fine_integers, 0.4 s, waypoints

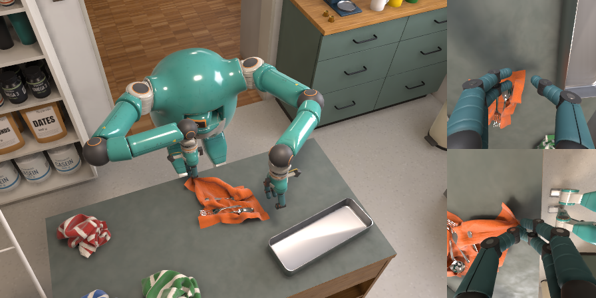R 370 -110 897, 9 0 -100, -100 -1 -9, 0, tips 0 0 144, 12 6 143, -12 0 146. L 604 120 953, 1 1 -100, 100 2 1, 31, tips 0 24 145, 12 -23 147, -12 -23 147. Base. Camera 1274 -280 2101, -62 20 -76, 32 95 -1
36972,-10984,89677,-21868,21604,-943,0,0,28,14444,1152,589,14323,-1151,-27,14574,60361,12003,95310,21965,22395,212,3059,0,2442,14520,1152,-2339,14679,-1151,-2315,14654,0,0,0

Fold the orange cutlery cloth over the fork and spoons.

36962,-10986,89685,-21868,21606,-953,0,0,2671,12524,1152,-836,13547,-1152,-2232,13260,58123,13973,97491,22089,22348,46,3034,0,2420,14515,1151,-2370,14700,-1151,-2371,14675,1,-5,0
